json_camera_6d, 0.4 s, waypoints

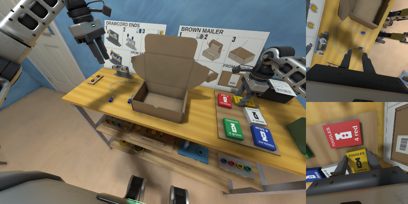R 427 -17 513, 0 68 73, 30 -70 65, 56. L -200 -177 422, 19 71 68, -16 71 -69, 32. Base. Head 12 47. Camera 396, 0 -68 -73
{"right": {"position": [0.427, -0.017, 0.513], "rotation": [-0.954, -0.222, 0.201, 0.299, -0.696, 0.653], "gripper": 0.056}, "left": {"position": [-0.200, -0.177, 0.422], "rotation": [0.969, -0.024, -0.247, -0.158, 0.707, -0.689], "gripper": 0.032}, "base": [0.000, 0.000, 0.000], "head": [0.211, 0.819]}

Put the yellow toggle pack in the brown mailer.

{"right": {"position": [0.424, -0.030, 0.495], "rotation": [-0.954, -0.222, 0.201, 0.299, -0.696, 0.653], "gripper": 0.047}, "left": {"position": [-0.171, -0.209, 0.412], "rotation": [0.916, 0.067, -0.395, -0.329, 0.688, -0.647], "gripper": 0.032}, "base": [0.000, 0.000, 0.000], "head": [0.212, 0.819]}
